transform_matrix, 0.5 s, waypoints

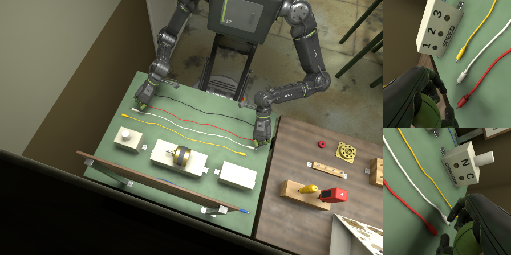R 485 -343 39, 0 -47 -88, 100 0 0, 13, tips 17 27 106, 18 67 108, 6 44 74, -10 40 66, -21 39 60. L 489 278 42, 2 47 -88, -100 4 0, 13, tips 17 -27 106, 18 -67 108, 6 -43 75, -10 -40 66, -22 -39 60. Base. Camera 925 46 1057, -36 -10 -93, -32 95 2
right matrix: 0.002 1.000 0.002 0.485 0.882 -0.001 -0.470 -0.343 -0.470 0.003 -0.882 0.039; gripper: 0.013; thumb: 0.017 0.027 0.106; index: 0.018 0.067 0.108; middle: 0.006 0.044 0.074; ring: -0.010 0.040 0.066; little: -0.021 0.039 0.060
left matrix: -0.039 -0.999 0.019 0.489 -0.884 0.044 0.466 0.278 -0.467 0.001 -0.884 0.042; gripper: 0.013; thumb: 0.017 -0.027 0.106; index: 0.018 -0.067 0.108; middle: 0.006 -0.043 0.075; ring: -0.010 -0.040 0.066; little: -0.022 -0.039 0.060
base: 0.000 0.000 0.000

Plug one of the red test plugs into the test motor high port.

right matrix: -0.006 1.000 0.004 0.485 0.882 0.007 -0.471 -0.343 -0.471 0.001 -0.882 -0.004; thumb: 0.018 0.027 0.107; middle: 0.006 0.044 0.075; ring: -0.011 0.040 0.066
left matrix: -0.031 -0.999 0.015 0.480 -0.884 0.035 0.467 0.279 -0.467 0.001 -0.884 -0.003; thumb: 0.018 -0.027 0.107
